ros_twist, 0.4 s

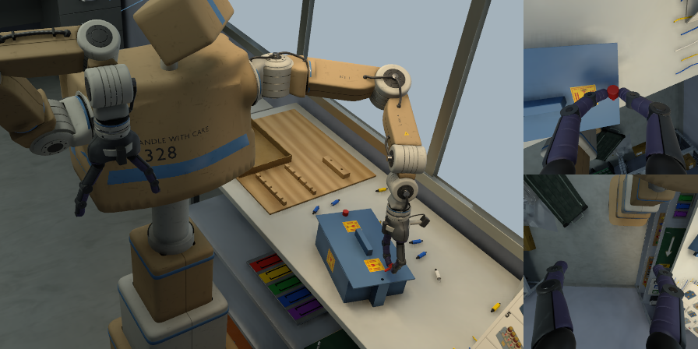R 266 -221 511, 0 0 -100, 0 100 0, 126, tips 0 -74 146, 0 74 147. L 399 446 135, 17 -4 -99, 93 -31 17, 13, tips 0 19 146, 0 -11 145. Base. Camera 1111 -497 1222, -66 46 -59, 53 84 7

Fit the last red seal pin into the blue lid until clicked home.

right_twist: {linear: {x: 0.000, y: 0.000, z: 0.000}, angular: {x: 0.00, y: 0.00, z: 0.00}}
right_gripper: {position: 0.126}
right_thumb: {thumb_x: 0.000, thumb_y: 0.000, thumb_z: 0.000}
right_index: {index_x: 0.000, index_y: 0.000, index_z: 0.000}
left_twist: {linear: {x: -0.003, y: -0.012, z: -0.003}, angular: {x: 0.55, y: -0.32, z: -0.29}}
left_gripper: {position: 0.000}
left_thumb: {thumb_x: 0.000, thumb_y: 0.000, thumb_z: 0.000}
left_index: {index_x: 0.000, index_y: 0.000, index_z: 0.000}
cmd_vel: {linear: {x: 0.000, y: 0.000}, angular: {z: 0.000}}
